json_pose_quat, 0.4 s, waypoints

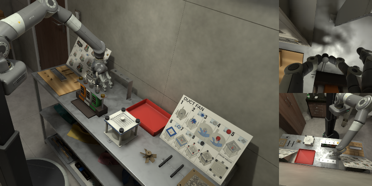R 561 -364 74, 0 0 -100, -51 -86 0, 15, tips 0 -21 175, 30 95 176, 0 18 177, -30 95 176. Base. Camera -779 -708 978, 82 2 -57, 11 -99 13
{"arm": {"position": [0.561, -0.364, 0.074], "rotation": [0.000, -0.965, 0.264, 0.001], "gripper": 0.015, "thumb": [0.000, -0.021, 0.175], "index": [0.030, 0.095, 0.176], "middle": [0.000, 0.018, 0.177], "ring": [-0.030, 0.095, 0.176]}, "base": [0.000, 0.000, 0.000]}

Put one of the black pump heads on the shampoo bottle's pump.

{"arm": {"position": [0.525, -0.351, 0.140], "rotation": [0.002, -0.966, 0.260, 0.003], "gripper": 0.000, "thumb": [0.000, -0.008, 0.170], "index": [0.030, 0.095, 0.175], "middle": [0.000, -0.002, 0.169]}}
